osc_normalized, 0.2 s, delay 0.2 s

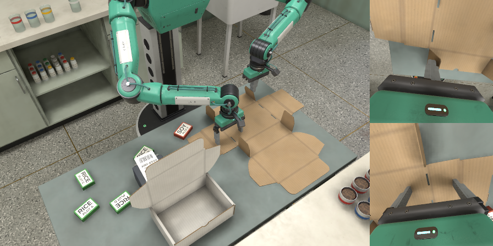R 653 -119 15, 9 0 -100, 0 -100 0, 110. L 530 108 62, 1 -6 -100, -1 -100 6, 0. Base. Camera 1301 -702 1048, -58 34 -74, 54 84 -5

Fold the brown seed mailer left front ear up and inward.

[0.000, 0.000, 0.000, 0.000, 0.000, 0.000, -0.99, 0.001, -0.052, -0.112, -0.100, 0.001, -0.006, 1.00, 0.000, 0.000, 0.000]
